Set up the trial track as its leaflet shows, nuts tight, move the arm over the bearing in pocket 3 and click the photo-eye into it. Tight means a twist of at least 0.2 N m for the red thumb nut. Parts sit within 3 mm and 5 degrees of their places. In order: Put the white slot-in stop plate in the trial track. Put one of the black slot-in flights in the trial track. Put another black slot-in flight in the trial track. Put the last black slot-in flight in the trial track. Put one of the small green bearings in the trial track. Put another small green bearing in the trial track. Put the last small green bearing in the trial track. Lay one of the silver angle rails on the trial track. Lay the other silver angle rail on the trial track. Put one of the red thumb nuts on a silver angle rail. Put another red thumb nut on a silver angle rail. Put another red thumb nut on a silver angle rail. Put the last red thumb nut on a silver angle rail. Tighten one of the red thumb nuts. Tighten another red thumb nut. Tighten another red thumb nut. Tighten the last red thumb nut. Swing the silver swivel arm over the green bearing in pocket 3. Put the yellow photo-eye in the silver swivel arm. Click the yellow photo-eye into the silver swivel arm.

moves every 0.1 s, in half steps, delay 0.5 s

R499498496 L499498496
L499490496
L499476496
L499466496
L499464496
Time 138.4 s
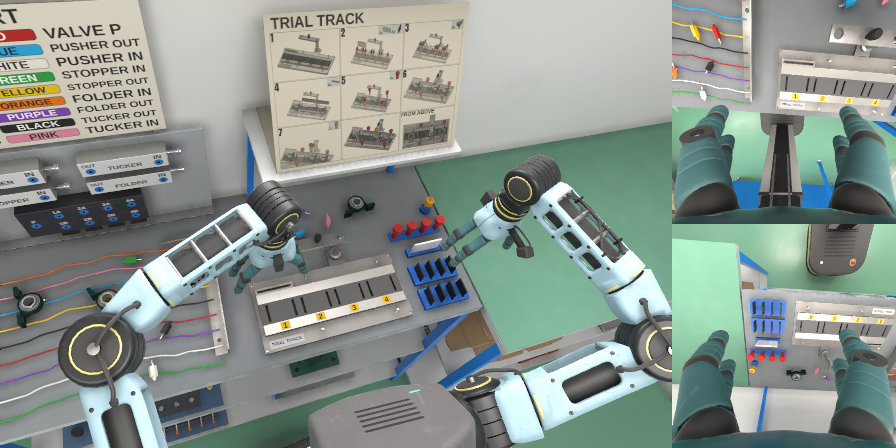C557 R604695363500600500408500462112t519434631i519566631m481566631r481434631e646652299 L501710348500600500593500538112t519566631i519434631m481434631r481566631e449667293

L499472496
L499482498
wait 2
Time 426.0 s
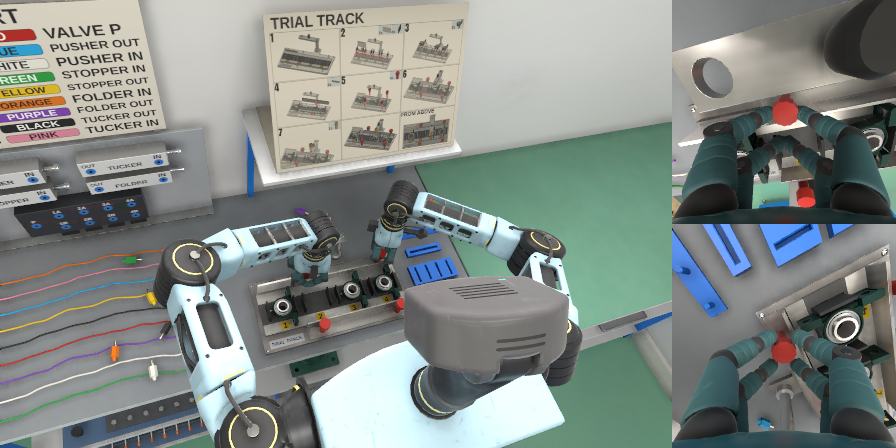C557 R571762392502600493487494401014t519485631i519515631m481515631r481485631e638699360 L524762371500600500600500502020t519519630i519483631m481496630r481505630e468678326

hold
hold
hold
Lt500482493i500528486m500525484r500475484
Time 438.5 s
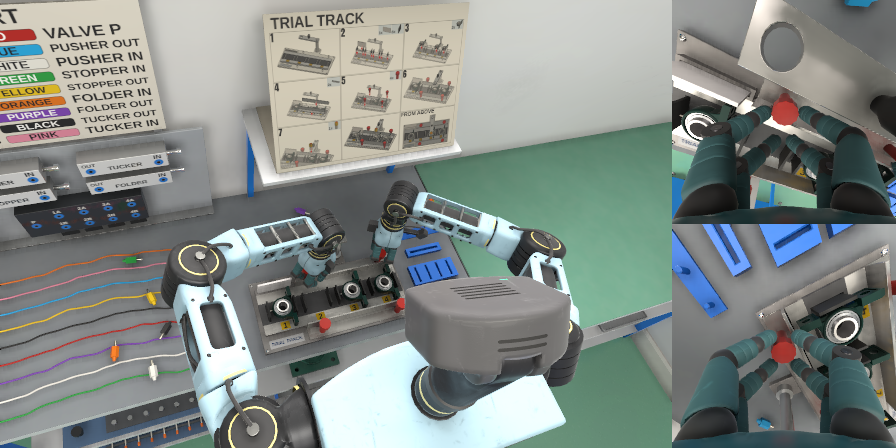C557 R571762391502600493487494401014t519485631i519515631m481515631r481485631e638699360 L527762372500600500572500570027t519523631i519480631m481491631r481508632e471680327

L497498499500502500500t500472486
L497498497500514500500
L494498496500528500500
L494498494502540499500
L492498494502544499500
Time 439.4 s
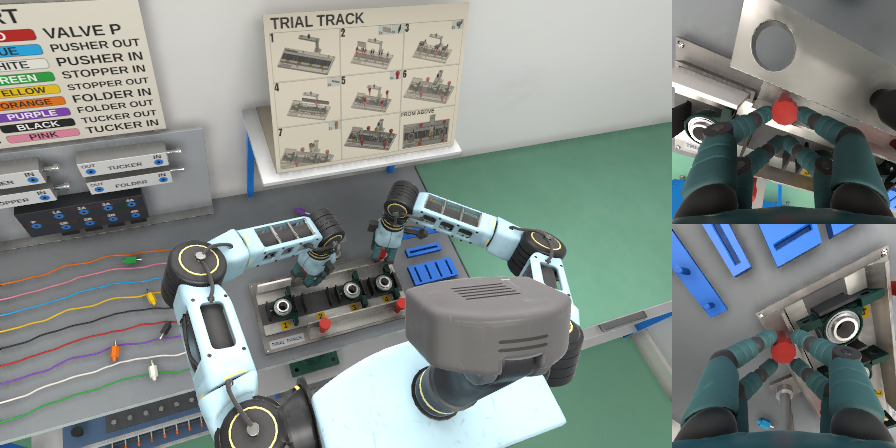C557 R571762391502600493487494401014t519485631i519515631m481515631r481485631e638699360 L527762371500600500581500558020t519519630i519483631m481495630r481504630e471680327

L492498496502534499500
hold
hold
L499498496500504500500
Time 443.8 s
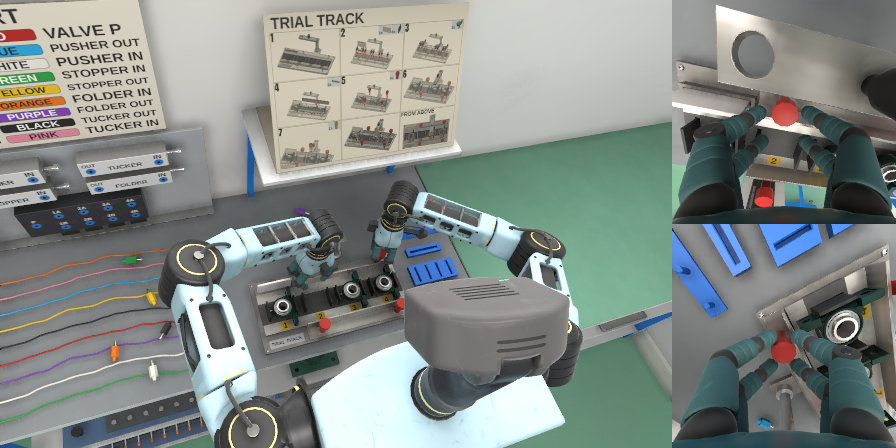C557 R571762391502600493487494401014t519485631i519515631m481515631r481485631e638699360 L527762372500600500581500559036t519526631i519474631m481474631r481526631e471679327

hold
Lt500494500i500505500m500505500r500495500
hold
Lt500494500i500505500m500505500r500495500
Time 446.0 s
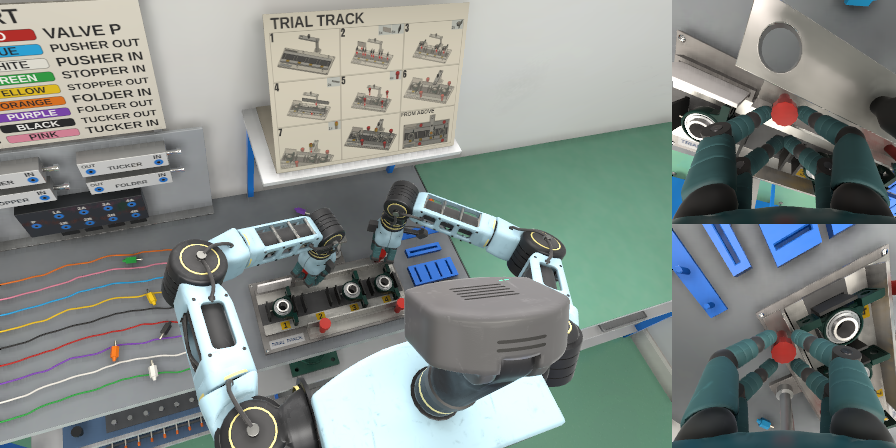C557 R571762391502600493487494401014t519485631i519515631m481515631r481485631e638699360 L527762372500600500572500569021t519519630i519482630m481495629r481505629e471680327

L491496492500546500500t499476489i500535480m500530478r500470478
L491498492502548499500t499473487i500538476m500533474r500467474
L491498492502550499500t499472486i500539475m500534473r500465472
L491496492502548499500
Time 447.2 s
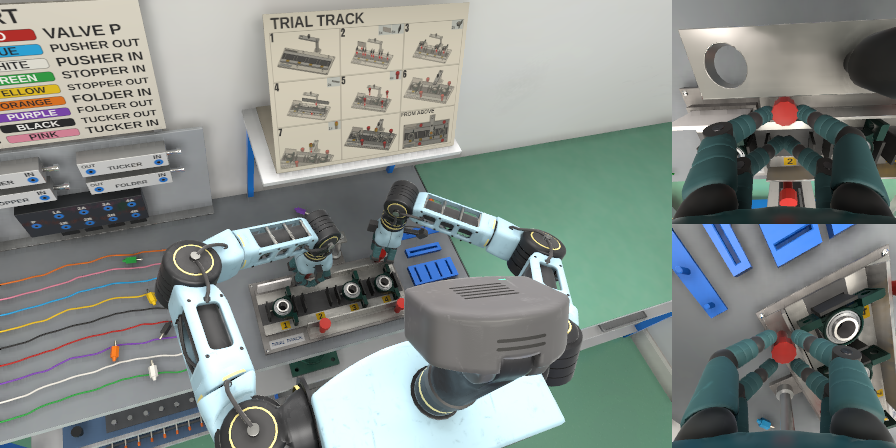C557 R571762392502600493487494401014t519485631i519515631m481515631r481485631e638699360 L525762371500600500597500526020t520519630i519483630m481495629r481505629e469679326

L490498495502546499500
L490498495503550501500i501539474
L492498496503538501500i501539474
L494496496i502539474
L496496495500512500500i502539474
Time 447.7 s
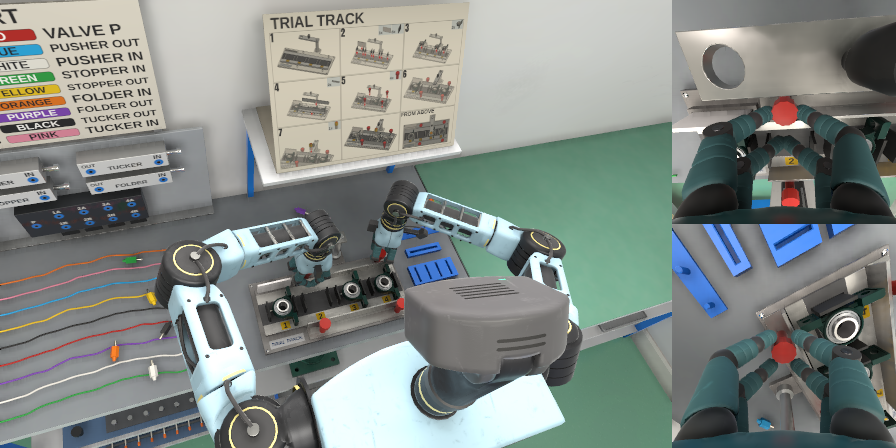C557 R571762392502600493487494401014t519485631i519515631m481515631r481485631e638699360 L525762370500600499599500517019t521519630i519483630m481495629r481505629e469679326

Li502539474
Li502539474
Li502539474
Lt499485494i501522490m500519488r500480488
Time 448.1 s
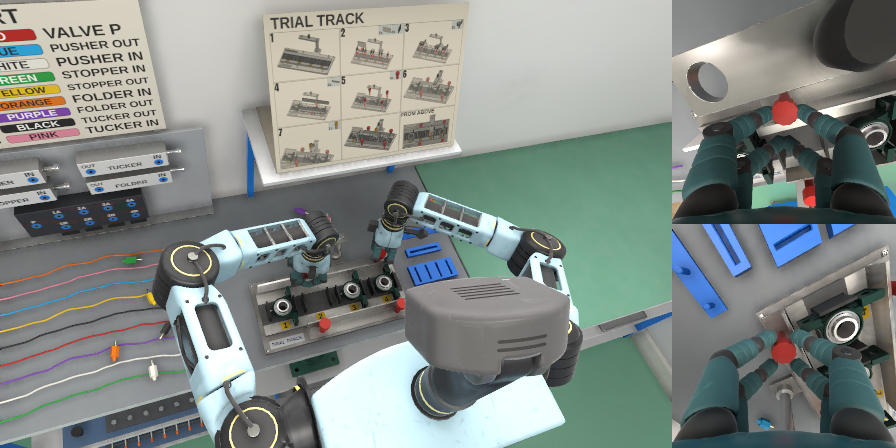C557 R571762391502600493487494401014t519485631i519515631m481515631r481485631e638699360 L524762370500600500600500500020t521519630i519483630m481495629r481505629e468679326

Lt500499500i500499500m500499500r500499500
Lt500502500i500498500m500498500r500502500
Lt499504500i500496500m500497500r500504500
Lt499509500i500491500m500486500r500515500
L499500498t499510500m500483501r500517501
Lt498504500i500496500r500515501
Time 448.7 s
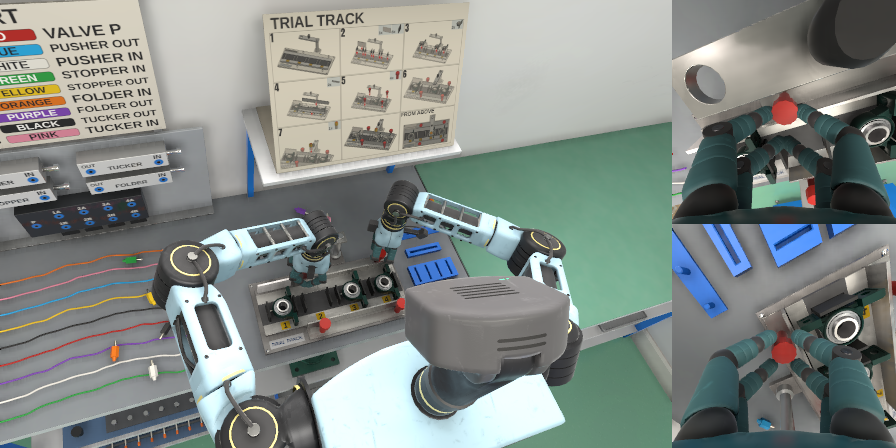C557 R571762391502600493487494401014t519485631i519515631m481515631r481485631e638699360 L524762370500600500600500498023t522520631i519481631m481493630r481506630e468678326

Lt498498500m500492500
Lm500496500
hold
Lr500501500
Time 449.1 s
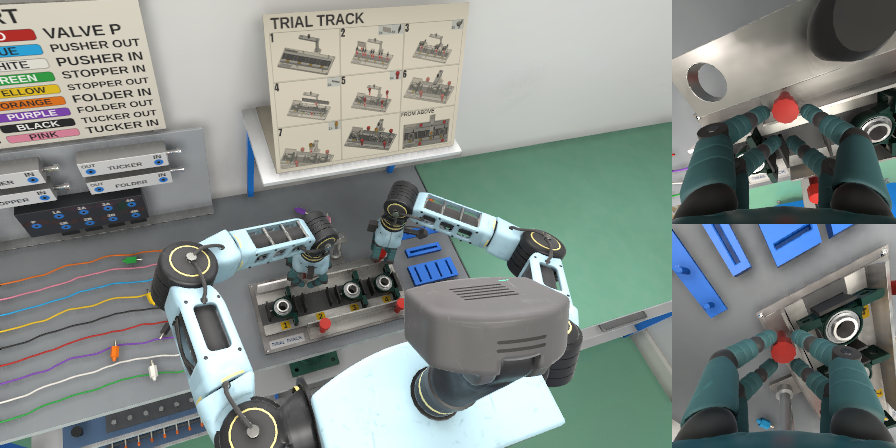C557 R571762391502600493487494401014t519485631i519515631m481515631r481485631e638699360 L524762370500600500600500497038t521528631i519474631m481483630r481517630e468678326

hold
hold
L499488498
L499478498
L499472498
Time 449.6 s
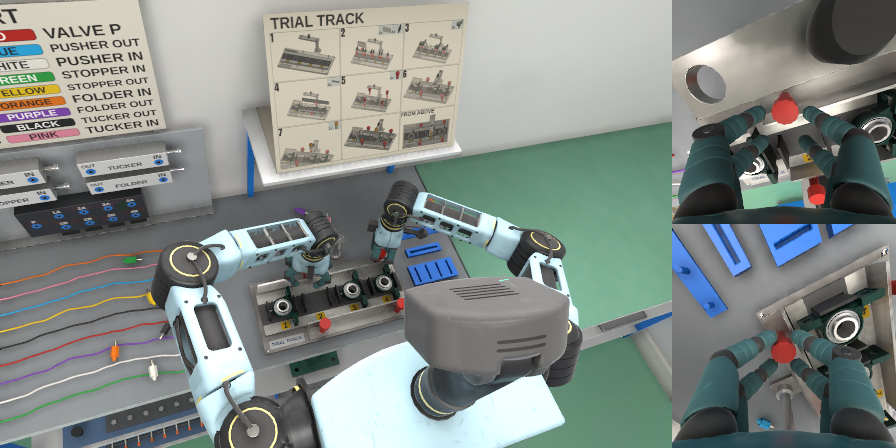C557 R571762391502600493487494401014t519485631i519515631m481515631r481485631e638699360 L524762370500600500600500497037t519527631i519473631m481475631r481526631e468678326

L499470498
hold
L499486496
hold
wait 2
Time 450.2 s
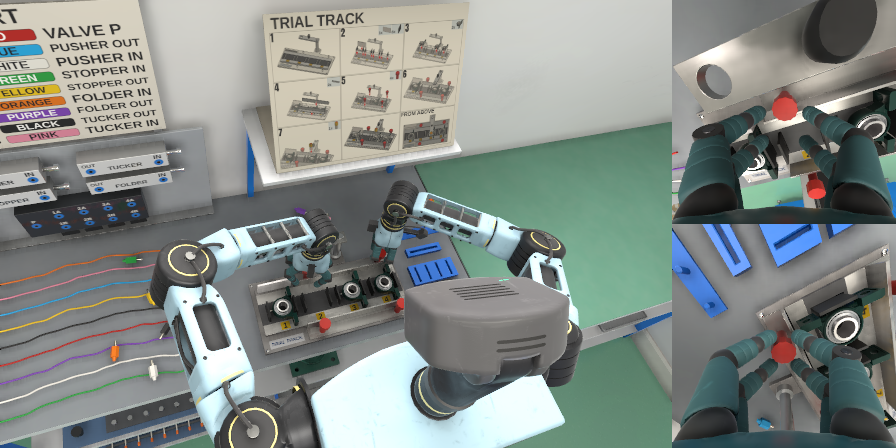C557 R571762391502600493487494401014t519485631i519515631m481515631r481485631e638699360 L524758370500600500600500497037t519527631i519473631m481475631r481526631e467677326

L499500498
R499490498 L500498494500486500500t500489500i500511500m500510500r500490500
R499476498 L505498484500462500500
R502464493500484500500 L508496474502432499500t500498499i500504499m500503499r500496499e495492497
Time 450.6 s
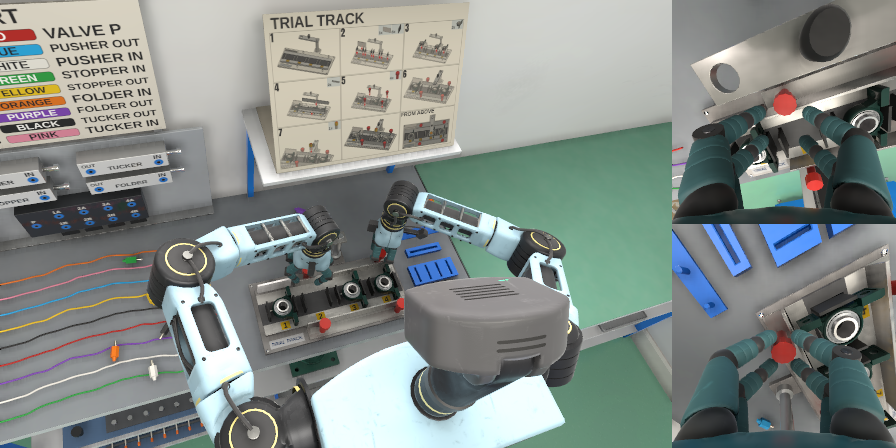C557 R571762391502600493487494401014t519485631i519515631m481515631r481485631e638699360 L524757370500600500600500497037t519527631i519473631m481475631r481526631e467676325

R504458486501458502500 L512496466502410499500t500490496i500518493m500517493r500482493
R507464477501426504500 L512494460504396499500t500497500i500505499m500505499r500494499
R509476472500402506500 L513494458502388499500t500487496i500518493m500518493r500482493
R510488467500386506500 L515494457502386499500t500502502i500495503m500495503r500506503
R509494465500380506500 L515494457502386499500t500497499i500505499m500505499r500495499
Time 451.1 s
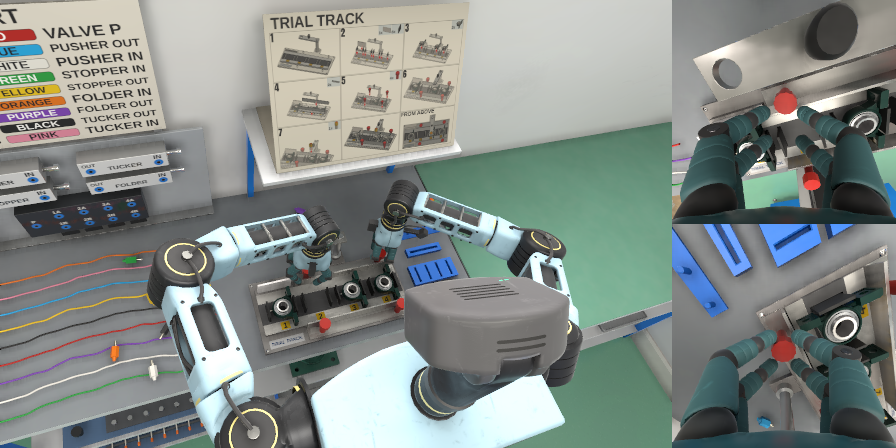C557 R571759391502600494489494401014t519485631i519515631m481515631r481485631e638698361 L524757368500600500599500513020t519518630i519482631m481482631r481518631e466676325

R509496465500376506500 L515494457504386499500t500506503i500491504m500492504r500508503
R511498465502376506500 L515494457503384497500
R511498463502374506500 L515494457503384497500t500504502i500493503r500507503
R511498463502374506500 L513494458503384497500e497508497
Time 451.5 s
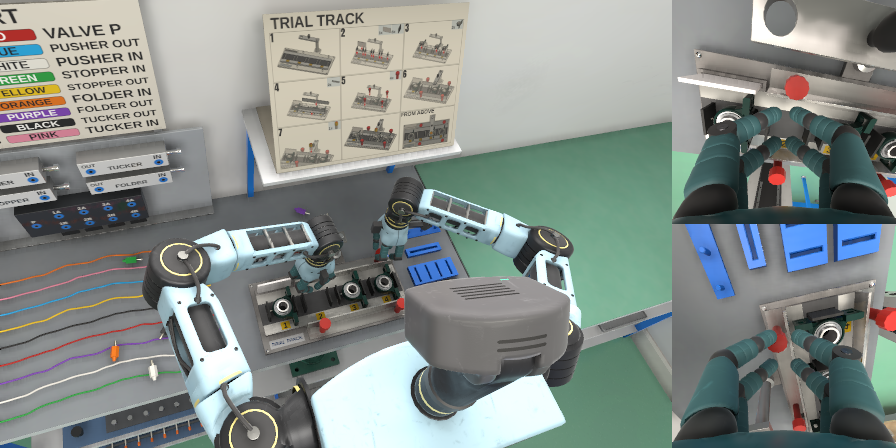C557 R572755388502600495527495404014t519485631i519515631m481515631r481485631e642695360 L526756363500600502580499560000t519509628i519494627m481493627r481506627e465675324

R509496463501374504500 L513494458503386497500e499508498
R511496465501374504500 L513496458503386495500e499508498
R509498463501376502500 L515496457503384495500
R511498465503376501500 L515494457504384494500
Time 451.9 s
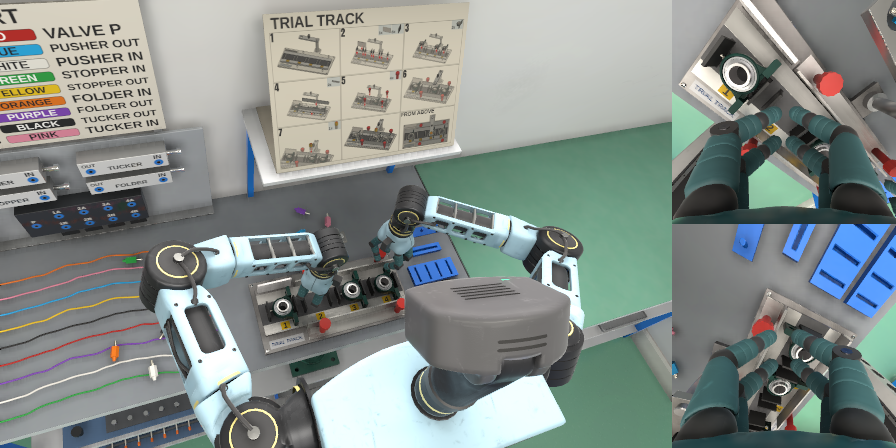C557 R574754382501600497587498450014t519485631i519515631m481515631r481485631e646693359 L529755356499600504521497598012t519515631i519487630m481486631r481513630e464676323

R509498463503376501500 L515494457504386494500
R511496465503374501500 L513494458504388494500
R511496465503374501500 L513502462503400495500
R511496465502374499500 L509514470503420495500
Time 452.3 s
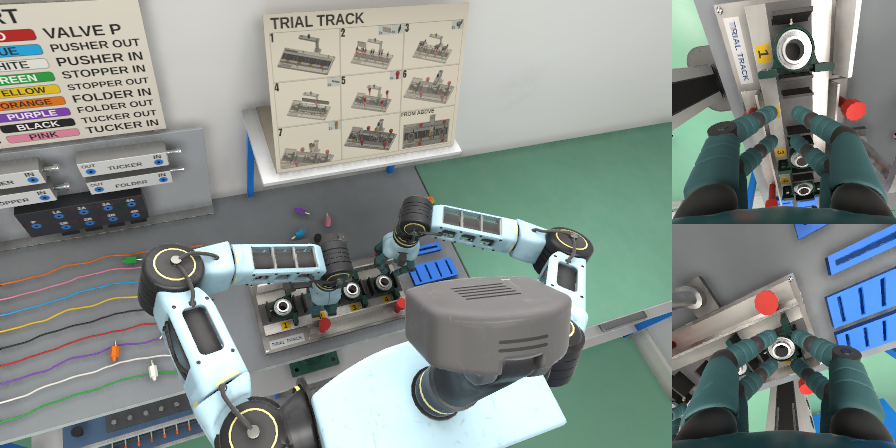C557 R576754377500600499598500518014t519485631i519515631m481515631r481485631e649691357 L531754350499600505458495591014t519515631i519485631m481485631r481515631e463677323

R509498465504374499500 L508518478503446495500
R509498465503376497500 L503514489501470497500
R509498465503376497500 L500508494
R509496463503376497500
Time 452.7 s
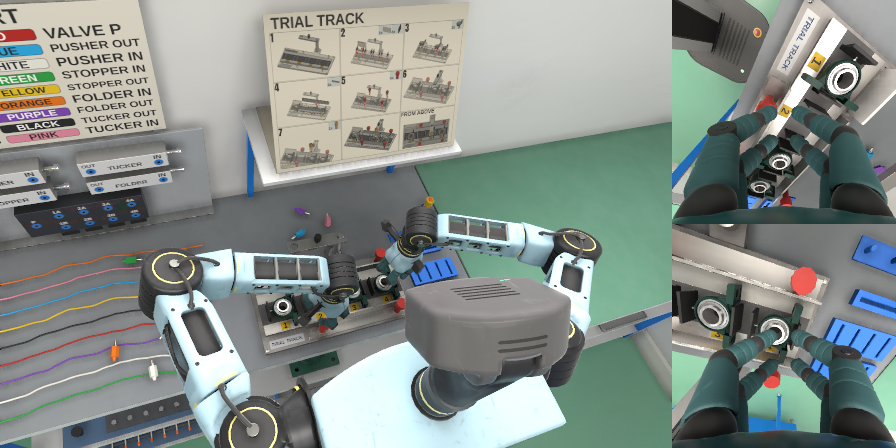C557 R577754372500600501571499571014t519485631i519515631m481515631r481485631e652689356 L534754344498600506417495556014t519515631i519485631m481485631r481515631e463681322

R511496463503374497500
R511498463505374496500
R511498465504376494500e509486495
R509498465504378494500e508482497
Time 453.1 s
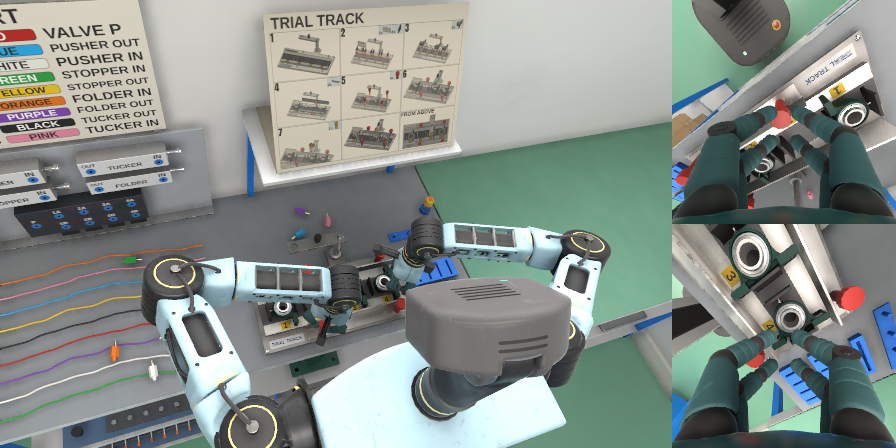C557 R579753367499600503509497600014t519485631i519515631m481515631r481485631e655688355 L535756341498600507404496528014t519515631i519485631m481485631r481515631e463684322

R508504468504390494500e508488497 Le501492502
R506514475503410495500
R506520481503438495500
R503514489501464497500
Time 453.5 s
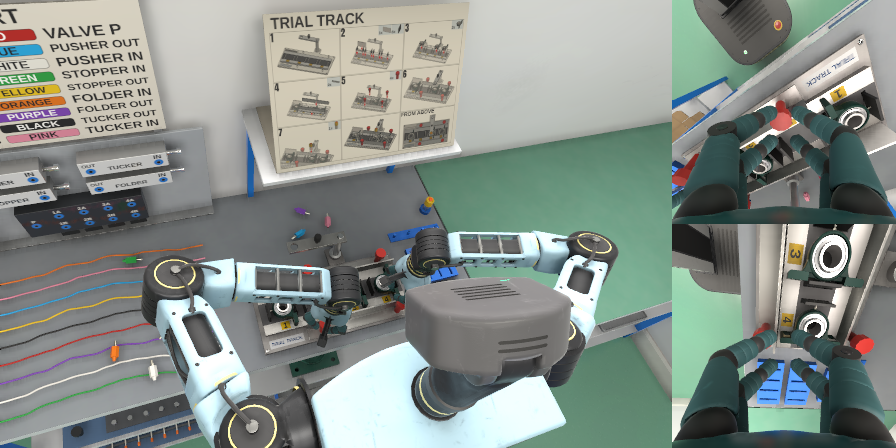C557 R581753362498600505443495582014t519485631i519515631m481515631r481485631e657686353 L535756341498600507404496527014t519515631i519485631m481485631r481515631e463684322

hold
hold
hold
hold
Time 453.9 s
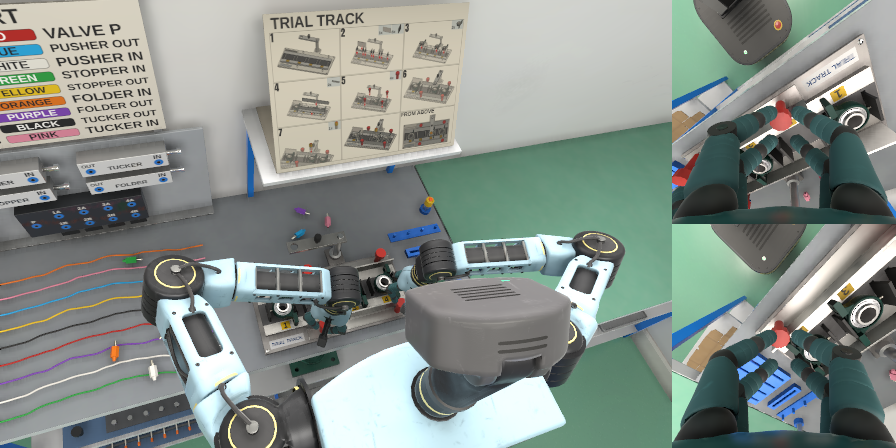C557 R582754357498600507407495537014t519485631i519515631m481515631r481485631e659684352 L535756341498600507404496527014t519515631i519485631m481485631r481515631e463683322

R499500498500494500500 L501498496500492500500
R499500498499486498500 L501498496500486500500
R499500498499482498500 L501498496502480499500
R497500499501480497500 L501500496501480497500
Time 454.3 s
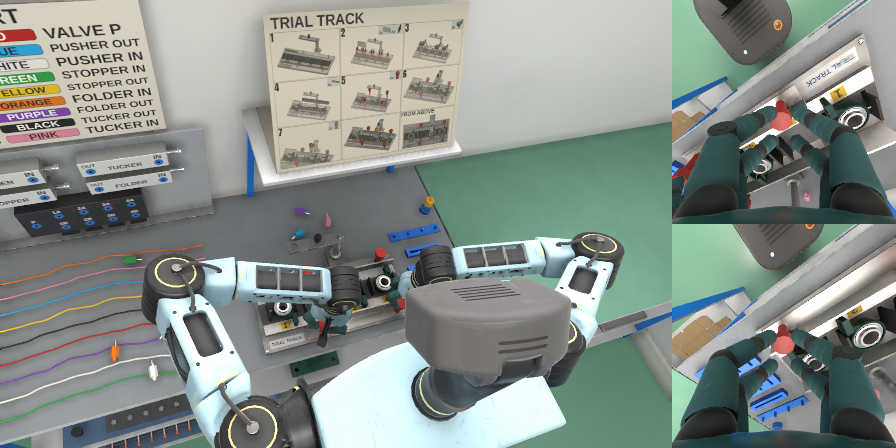C557 R583756356498600507404496526014t519485631i519515631m481515631r481485631e659685352 L535756341498600507404496528014t519515631i519485631m481485631r481515631e463683322

R497502499 L501502496
R499506498 L501506497500492500500
R499514498500496500500 L499514498500496500500
R501520496 L499522498
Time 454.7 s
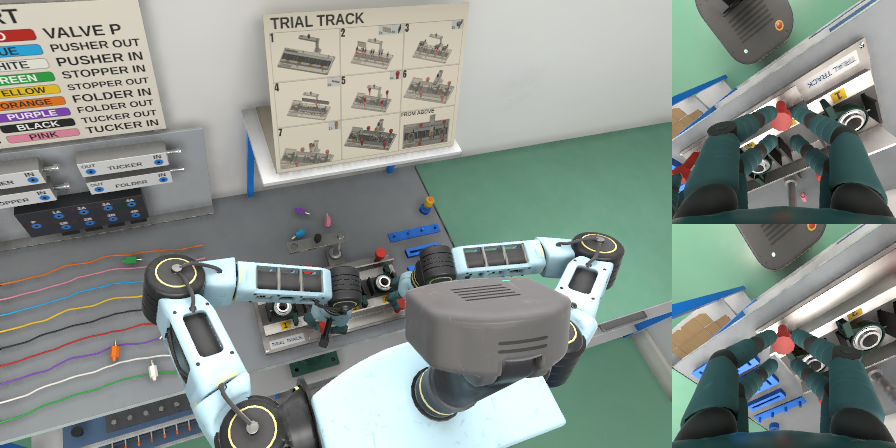C557 R583756356498600506402497519014t519485631i519515631m481515631r481485631e658685352 L535756341498600507402496520014t519515631i519485631m481485631r481515631e463683322

R499526496 L499526498
R499526498 L499526496
R499518498 L499518496
hold
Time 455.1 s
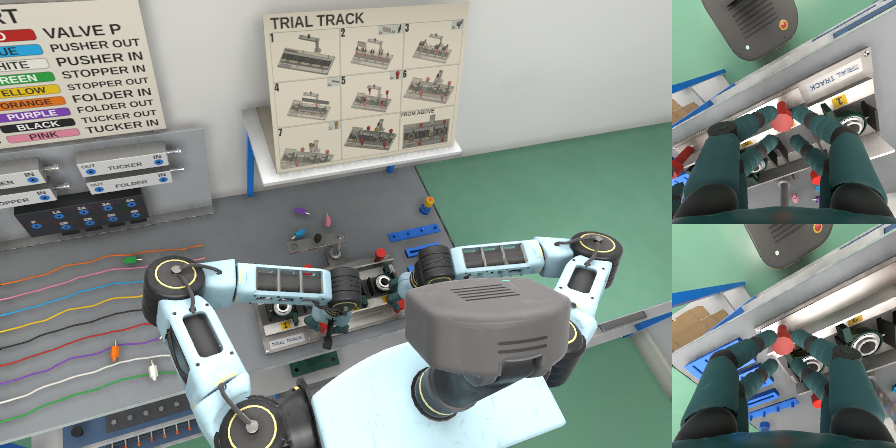C557 R583757357498600507401497515014t519485631i519515631m481515631r481485631e658685353 L535757341498600507401497515014t519515631i519485631m481485631r481515631e464685322

hold
hold
L499500498
hold
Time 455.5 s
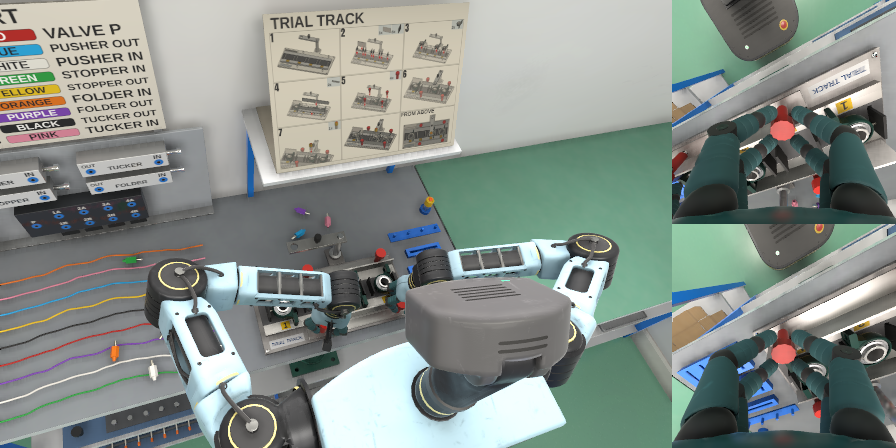C557 R583761357498600506401497514014t519485631i519515631m481515631r481485631e658686353 L535761340498600506401497515014t519515631i519485631m481485631r481515631e464687322

R499500498500502500500t500505500i500495500m500494500r500506500 L499500498500502500500t500495500i500505500m500505500r500494500
hold
R499500498500506500500t500505500i500495500m500494500r500506500 L499500498500506500500t500495500i500505500m500505500r500494500
R497498499500508500500t500505500i500495500m500494500r500506500 L499500498500508500500t500495500i500505500m500501500r500494500
R497498497501522502500t500505500i500495500m500499499r500506499 L499500496501522502500t500495500i500505500r500494500
R497498497501542502500t499500500i500495500 L499498496499540503500m500502500r500497499
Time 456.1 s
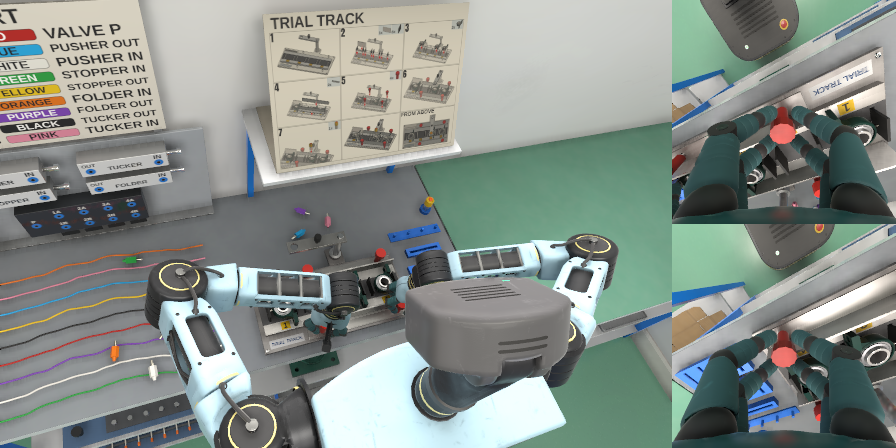C557 R583761356498600507401497514012t519486631i519515631m481514631r481486631e658687353 L535762341498600507401497515012t519514631i519486631m481486631r481514631e464687322

R499498496499572504500t500505498i500492497m500490496r500510496 L499498496499572504500t500492496i500514493m500515493r500485492
R499498496498604507500t500515492i500478487m500473486r500525486 L499500498498606507500t500484490i500526483m500528484r500473482e508470512
R499498496499630509500t500526484i500466474m500462474r500536473 L499498496499632509500t500483488i500529480m500529481r500470479
R499498496499646509500t500526482i500464470m500462470r500538468 L499498496497646509500t500480488i500532478m500531479r500467477
